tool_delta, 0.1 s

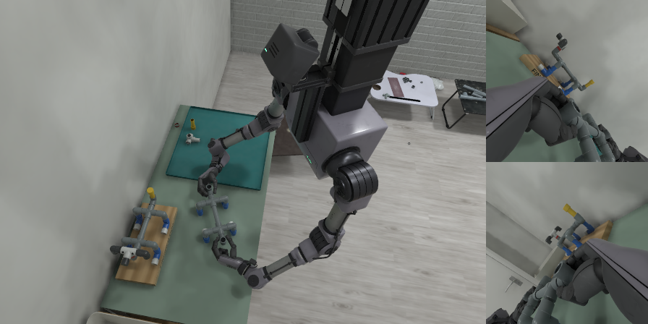R -115 1323 750, 29 0 -96, -96 0 -29, 25, tips 14 26 124, 22 65 125, 5 66 125, -12 43 56, -28 41 51. L -50 1323 522, -26 0 96, 96 -3 26, 25, tips 14 -24 124, 22 -64 124, 5 -64 125, -12 -43 56, -28 -41 51. Base. Camera 1428, 2 82 57, 100 -3 0

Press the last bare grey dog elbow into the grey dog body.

R500500487500500500516t501491499i501511500m500511499r500498506l500499504 L500500487500500500516t501508500i501488501m500488499r500502506l501502505 B500500500
